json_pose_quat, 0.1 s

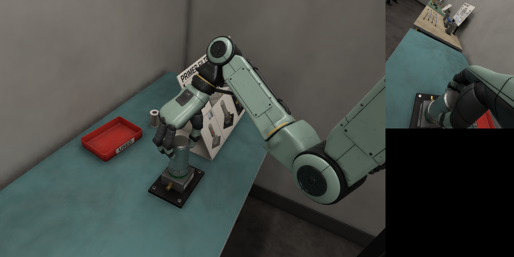R 449 -172 148, 0 0 -100, 66 75 0, 47, tips 21 22 149, 31 88 150, 8 88 150, -14 51 68. Camera 326 337 636, 14 -77 -63, -96 -25 9
{"arm": {"position": [0.449, -0.172, 0.148], "rotation": [0.001, -0.355, -0.935, -0.001], "gripper": 0.047, "thumb": [0.021, 0.022, 0.149], "index": [0.031, 0.088, 0.150], "middle": [0.008, 0.088, 0.150], "ring": [-0.014, 0.051, 0.068]}}

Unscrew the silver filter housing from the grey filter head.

{"arm": {"position": [0.449, -0.172, 0.147], "rotation": [0.001, -0.367, -0.930, -0.001], "thumb": [0.021, 0.022, 0.148], "index": [0.030, 0.089, 0.150], "middle": [0.008, 0.089, 0.150], "ring": [-0.014, 0.051, 0.067]}}
